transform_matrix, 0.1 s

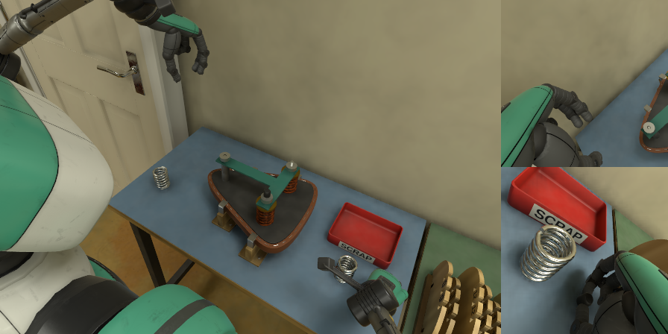R 457 -387 805, 4 -3 -100, 97 -22 5, 4, tips 18 33 106, 19 59 108, 6 44 64, -10 42 57, -22 41 52. L 502 122 1196, 1 0 -100, -98 20 0, 40, tips 15 -20 124, 24 -74 125, 6 -75 125, -10 -40 66, -22 -39 59. Base. Camera 36 -315 1514, 63 37 -69, 53 -85 2
right matrix: 0.218 0.975 0.045 0.457 0.976 -0.217 -0.025 -0.387 -0.015 0.049 -0.999 0.805; gripper: 0.004; thumb: 0.018 0.033 0.106; index: 0.019 0.059 0.108; middle: 0.006 0.044 0.064; ring: -0.010 0.042 0.057; little: -0.022 0.041 0.052
left matrix: -0.197 -0.980 0.005 0.502 -0.980 0.197 0.003 0.122 -0.004 -0.005 -1.000 1.196; gripper: 0.040; thumb: 0.015 -0.020 0.124; index: 0.024 -0.074 0.125; middle: 0.006 -0.075 0.125; ring: -0.010 -0.040 0.066; little: -0.022 -0.039 0.059
base: 0.000 0.000 0.000

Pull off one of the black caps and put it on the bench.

right matrix: 0.219 0.975 0.046 0.456 0.976 -0.218 -0.027 -0.387 -0.016 0.051 -0.999 0.799; gripper: 0.000; thumb: 0.018 0.035 0.105; index: 0.020 0.054 0.105; little: -0.021 0.041 0.051
left matrix: -0.197 -0.980 0.005 0.502 -0.980 0.197 0.003 0.123 -0.004 -0.005 -1.000 1.196; thumb: 0.015 -0.019 0.124; ring: -0.010 -0.040 0.065; little: -0.021 -0.039 0.060
